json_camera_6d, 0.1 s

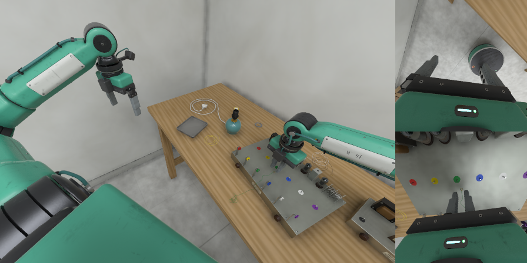R 305 137 624, -1 73 68, 51 59 -62, 16. L -254 -88 563, 0 73 68, 86 35 -38, 110. Base. Camera 605, 0 -73 -69
{"right": {"position": [0.305, 0.137, 0.624], "rotation": [0.860, -0.344, 0.376, 0.510, 0.592, -0.624], "gripper": 0.016}, "left": {"position": [-0.254, -0.088, 0.563], "rotation": [0.518, -0.586, 0.623, 0.855, 0.354, -0.378], "gripper": 0.110}, "base": [0.000, 0.000, 0.000]}

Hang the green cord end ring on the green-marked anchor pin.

{"right": {"position": [0.320, 0.129, 0.628], "rotation": [0.860, -0.344, 0.376, 0.510, 0.591, -0.625], "gripper": 0.016}, "left": {"position": [-0.253, -0.088, 0.564], "rotation": [0.518, -0.585, 0.624, 0.855, 0.355, -0.378], "gripper": 0.110}, "base": [0.000, 0.000, 0.000]}
